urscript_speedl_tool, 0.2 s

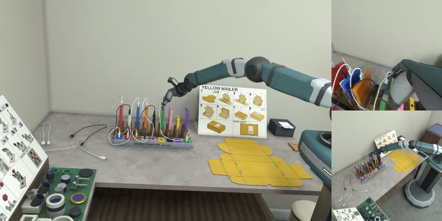R 30 513 1383, -54 83 -8, -3 8 100, 1, tips 19 36 108, 18 59 108, 7 45 63. Base. Camera 707, 4 37 93, 100 -10 0

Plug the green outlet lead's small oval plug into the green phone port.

speedl(in_tool([-0.023, 0.025, 0.012, 0.00, 0.08, 0.04]), a=5)
rq_move(255)
set_thumb([-0.005, -0.038, 0.032])
set_index([-0.010, 0.030, 0.032])
set_middle([0.000, 0.005, -0.007])
set_base([0.000, 0.000, 0.00])
